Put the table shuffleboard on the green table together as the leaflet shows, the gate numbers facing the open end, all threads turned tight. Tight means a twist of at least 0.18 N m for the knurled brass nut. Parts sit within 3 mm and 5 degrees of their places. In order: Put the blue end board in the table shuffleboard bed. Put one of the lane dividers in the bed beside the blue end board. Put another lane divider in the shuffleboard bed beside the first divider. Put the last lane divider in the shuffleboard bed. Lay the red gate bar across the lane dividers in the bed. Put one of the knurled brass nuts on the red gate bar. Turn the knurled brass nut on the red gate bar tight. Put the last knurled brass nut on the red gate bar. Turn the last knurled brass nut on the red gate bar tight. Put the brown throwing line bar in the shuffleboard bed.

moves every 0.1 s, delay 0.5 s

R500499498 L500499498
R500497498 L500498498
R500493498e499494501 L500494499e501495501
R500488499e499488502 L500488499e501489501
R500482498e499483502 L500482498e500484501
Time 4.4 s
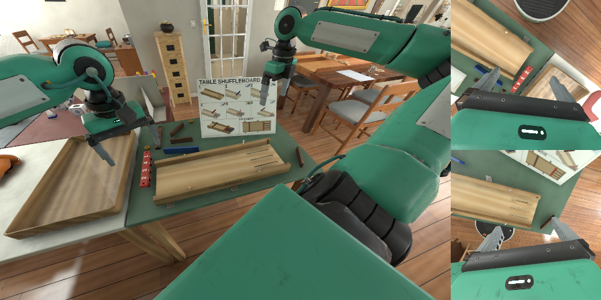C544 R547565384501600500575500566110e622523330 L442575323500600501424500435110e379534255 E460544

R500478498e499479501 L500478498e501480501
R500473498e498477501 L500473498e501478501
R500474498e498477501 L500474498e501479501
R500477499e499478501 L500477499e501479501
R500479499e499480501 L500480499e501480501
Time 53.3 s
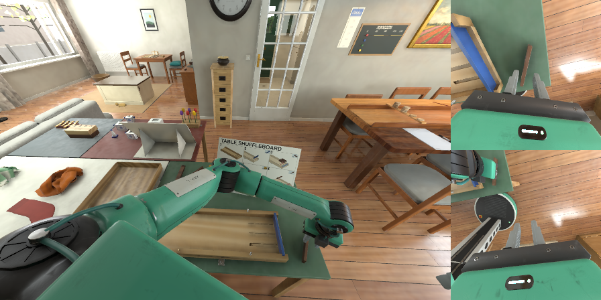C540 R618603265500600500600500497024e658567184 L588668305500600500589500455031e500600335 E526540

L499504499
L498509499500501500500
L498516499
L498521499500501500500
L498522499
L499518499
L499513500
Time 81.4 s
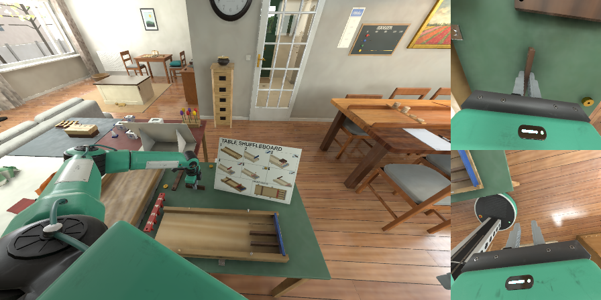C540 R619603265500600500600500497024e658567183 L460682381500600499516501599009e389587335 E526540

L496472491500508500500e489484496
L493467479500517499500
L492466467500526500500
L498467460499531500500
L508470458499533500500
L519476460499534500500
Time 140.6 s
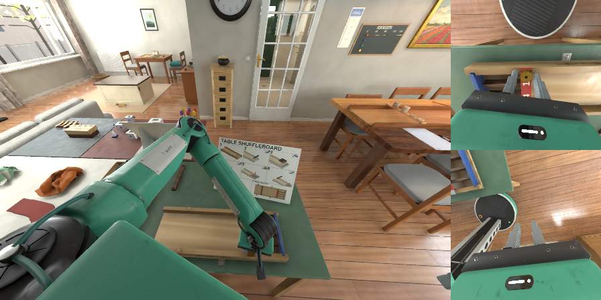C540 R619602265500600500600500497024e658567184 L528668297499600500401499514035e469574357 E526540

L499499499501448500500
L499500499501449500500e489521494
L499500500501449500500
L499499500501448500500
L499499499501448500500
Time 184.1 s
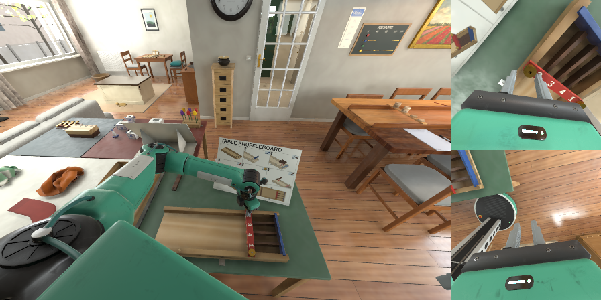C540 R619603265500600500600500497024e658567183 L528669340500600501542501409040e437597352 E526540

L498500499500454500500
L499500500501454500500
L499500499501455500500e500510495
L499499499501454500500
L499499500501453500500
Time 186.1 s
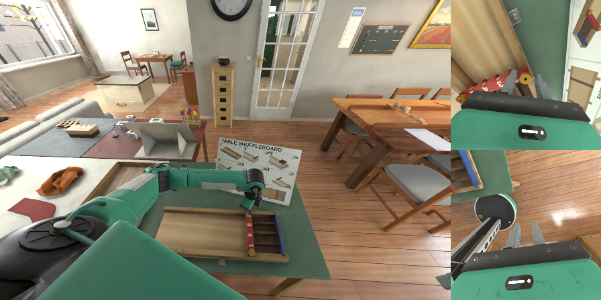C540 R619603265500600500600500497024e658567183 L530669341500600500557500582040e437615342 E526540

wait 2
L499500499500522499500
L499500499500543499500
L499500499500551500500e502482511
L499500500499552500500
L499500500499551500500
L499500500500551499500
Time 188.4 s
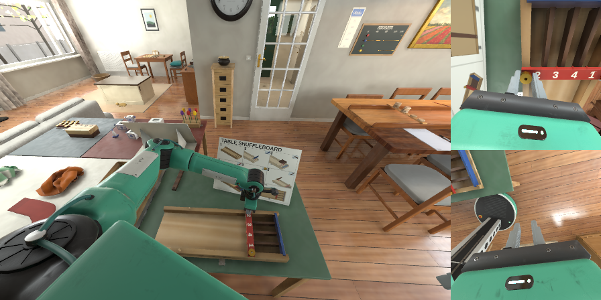C540 R619603265500600500600500497024e658567183 L530669340500600500459500409025e441590355 E526540

L499499501500552500500
L499499501499551500500e506485504
L499499501499552500500
L499498501500551500500
L499498501500551499500
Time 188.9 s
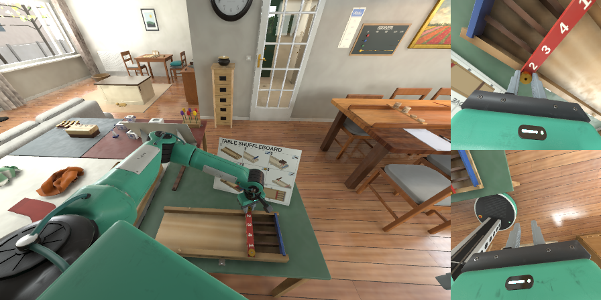C540 R619603265500600500600500497024e658567183 L530669340500600500402500481025e443585357 E526540

L499498501500552499500
L499498501500548500500
L499498501500529500500
L499498501500511499500
hold
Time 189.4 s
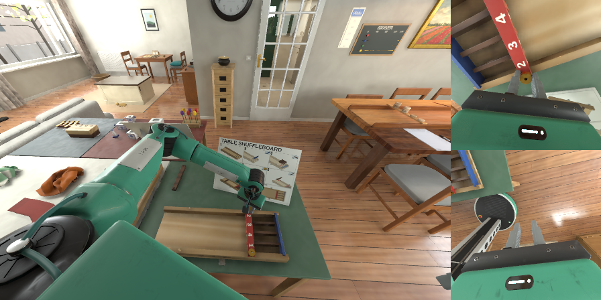C540 R619603265500600500600500497024e658567183 L530669340500600500429500571025e446578358 E526540

hold
L499498501500499500510
hold
hold
hold
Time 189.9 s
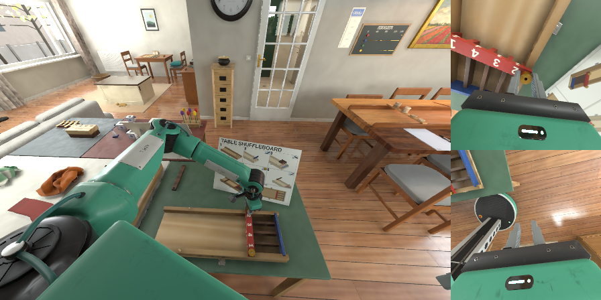C540 R619603265500600500600500497024e658567183 L530669340500600500478500598025e447576359 E526540

L499500499500496500500
L499500499500478500500
L499499499500459500500
L499499499501449500500
L499499499501447500500e498509498
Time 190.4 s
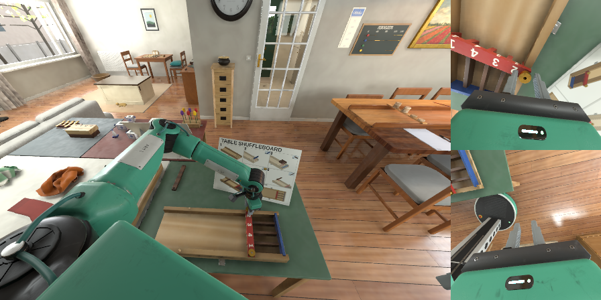C540 R619603265500600500600500497024e658567183 L530669341500600500478500598035e447576358 E526540

L499500499500448500500
L499499500501448500500
L498500499501448500500
L499499499501448499500
L498500499500448500500
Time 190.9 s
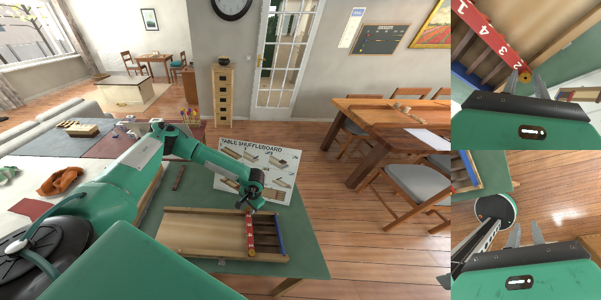C540 R619603265500600500600500497024e658567183 L530669340499600500425500566035e446580358 E526540

L499499500500448500500
L499499500501448500500
L499499499501448500500e498510497
L499500499501448500500
L499500499500448500500
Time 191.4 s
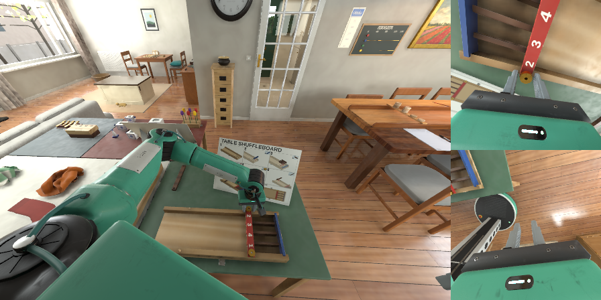C540 R619603265500600500600500497024e658567183 L530669340500600500403500474035e443586356 E526540

L499500499500448500500
L499499500501448500500
L499499500501447500500
L499500499501447500500
L499500500501448500500e499511495
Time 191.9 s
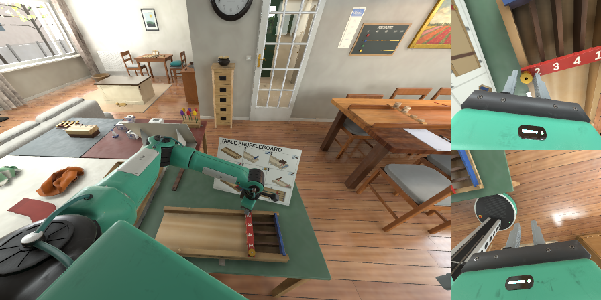C540 R619603265500600500600500497024e658567183 L530669340500600500459500409035e441591355 E526540

L499499499500448500500
L498499499500448500500
L499499500501447501500
L499500500501448501500
L499500499501448500500
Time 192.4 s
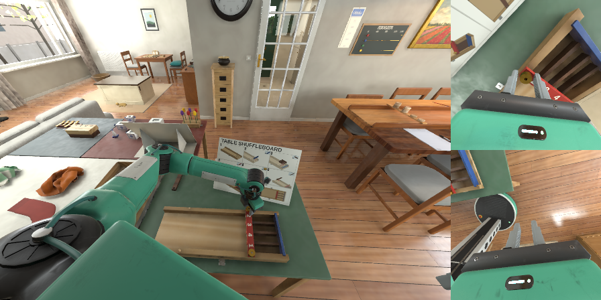C540 R619603265500600500600500497024e658567183 L530669340500600500562500422035e439600351 E526540

L499499499501448500500
L499499499501451500500
L499500499500469500500
hold
L499499500
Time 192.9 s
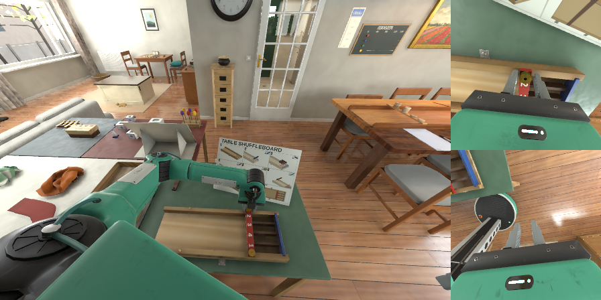C540 R619603265500600500600500497024e658567183 L530669341500600500600500508035e437608347 E526540

hold
L499499500500500500465
hold
hold
hold
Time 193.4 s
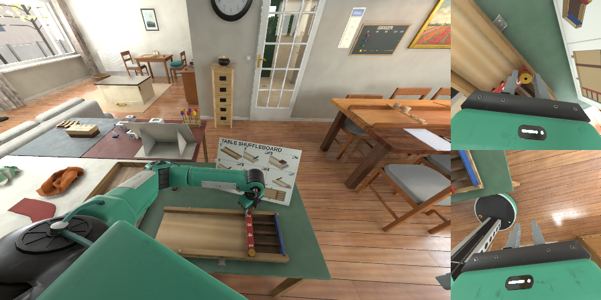C540 R619603265500600500600500497024e658567183 L530669340500600500579500561035e437612344 E526540

L499499500500504500500
L499499500500522499500e501490506
L499499500500541499500
L499499500500551499500
L499499500500553499500
L499499500500553499500
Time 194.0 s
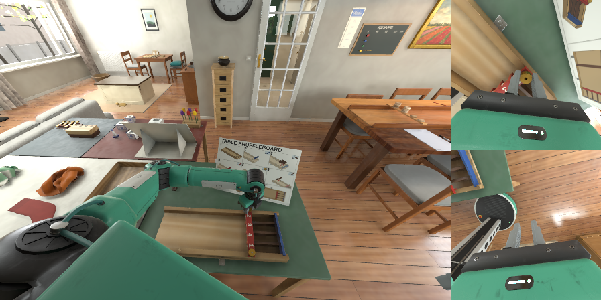C540 R619603265500600500600500497024e658567183 L530669340500600500579501561025e437612344 E526540

L499499500499552499500
L499499500499551500500
L499499500500552499500e504484508
L499499500500552499500
L499499500499552500500
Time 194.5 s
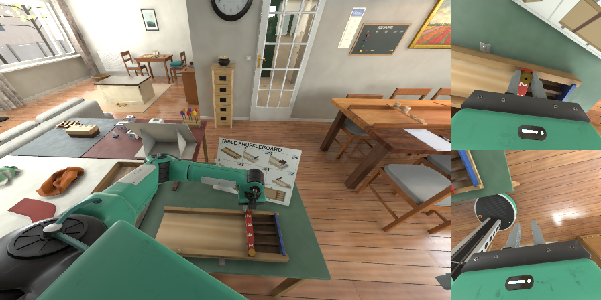C540 R619603265500600500600500497024e658567183 L530669340500600500598500483025e438604349 E526540

L499499500499552500500
L499499500499552499500
L499499500499552499500
L499499500499552499500e505485505
L499499500499552500500
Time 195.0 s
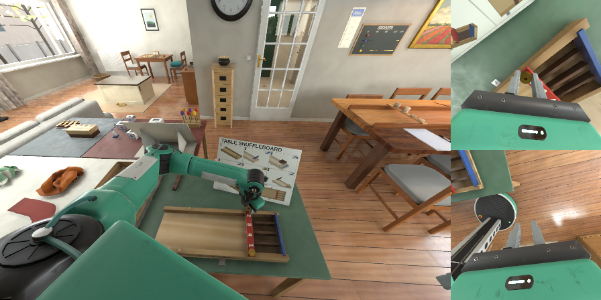C540 R619603265500600500600500497024e658567183 L530669340500600500540500409025e440596353 E526540

L499498500499551500500
L499498500499551500500
L499498500499552500500
L499498500499552500500
L499498500500552500500
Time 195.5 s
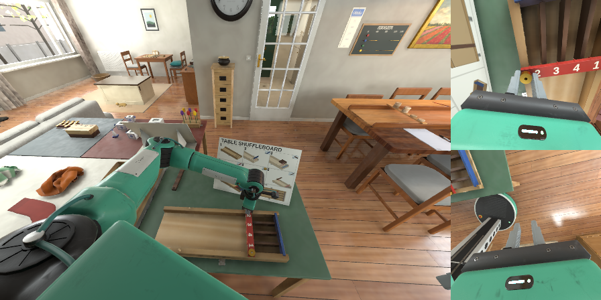C540 R619603265500600500600500497024e658567183 L530669340500600500445500416025e442589355 E526540

L499498500500552500500
L499498500500552500500e508487503
L499498500500552500500
L499498500499552500500
L499498501499553500500
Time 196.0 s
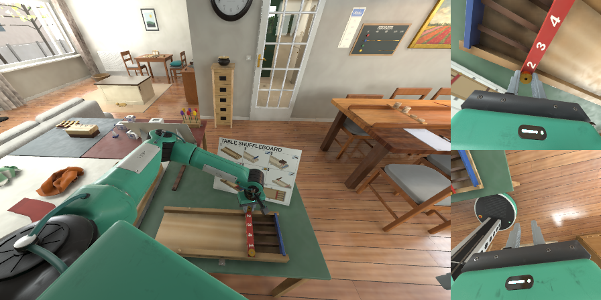C540 R619603265500600500600500497024e658567183 L530670340500600500400500499025e444583357 E526540

L499498501500549500500
L499498501500530499500
hold
hold
hold
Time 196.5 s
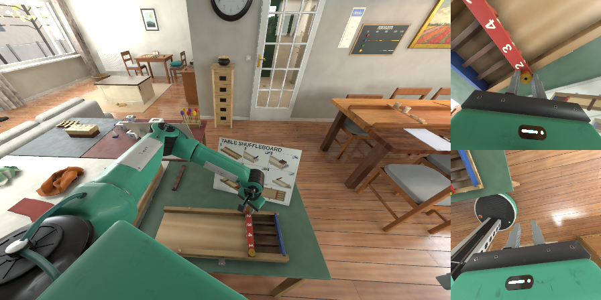C540 R619603265500600500600500497024e658567183 L530670340500600500444500583025e447577358 E526540

L499498501500500500510
hold
hold
hold
L499499498500488500500
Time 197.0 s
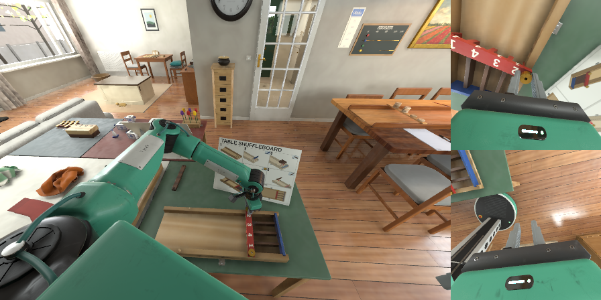C540 R619603265500600500600500497024e658567183 L530670340500600500478500598025e447576358 E526540

L499499499500467500500
L499500499501452500500e497507499
L498500500501448500500
L499499499501448500500
L499499499500448500500
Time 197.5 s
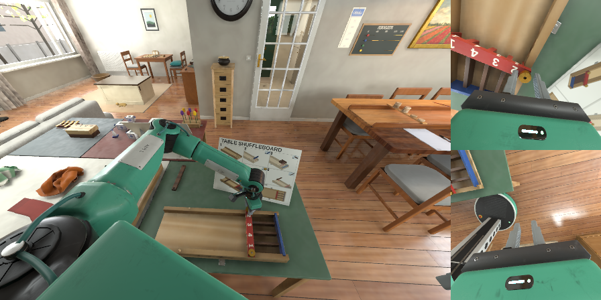C540 R619603265500600500600500497024e658567183 L530669340499600500476500597035e447576358 E526540

L499499499500448500500
L498500500501448500500
L499500500501448500500
L499500499501448500500
L499499499501448500500
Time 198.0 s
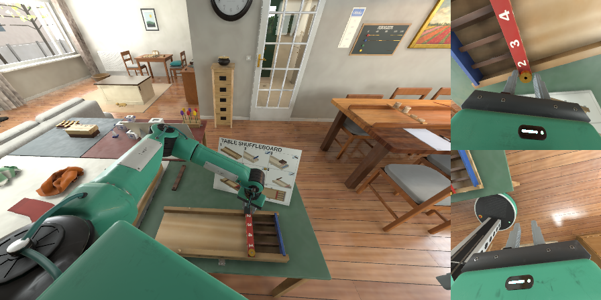C540 R619603265500600500600500497024e658567183 L530669340500600500406500533035e445581357 E526540

L498499499501447500500e496510497
L499499499500448500500
L499500500500448500500
L499500500501448500500
L499499499501448500500
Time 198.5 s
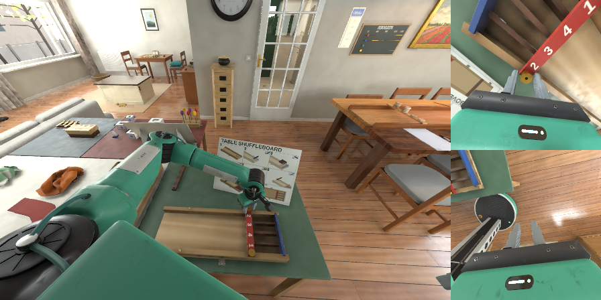C540 R619603265500600500600500497024e658567183 L530669340499600500421500439035e442588356 E526540

L499499499501448500500
L499500500501447500500
L499500499501447500500
L498499499501448500500e498511495
L499499499501448500500
